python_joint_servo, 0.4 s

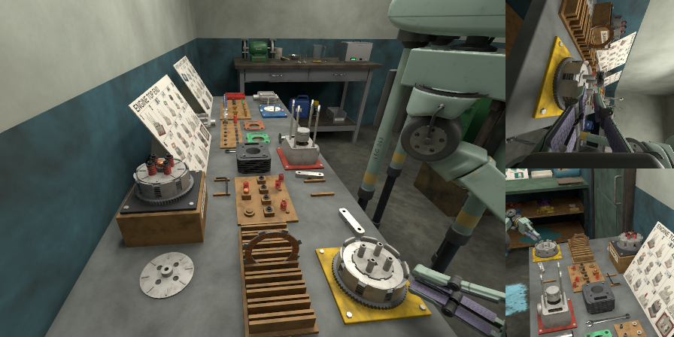R joints -99 57 74 106 -140 -101 -20, 538 124 87, -5 -97 -25, -2 -24 97, 12. Torso joints 596. Base. Camera 903 116 431, -58 -64 -51, -75 67 1
arm.servo_j([-1.728, 1.001, 1.287, 1.852, -2.438, -1.761, -0.346])
arm.gripper.move(0.012)
torso.move(0.596)
base.move(0.000, 0.000, 0.000)

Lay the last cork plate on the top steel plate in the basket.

arm.servo_j([-1.720, 1.013, 1.269, 1.846, -2.454, -1.765, -0.357])
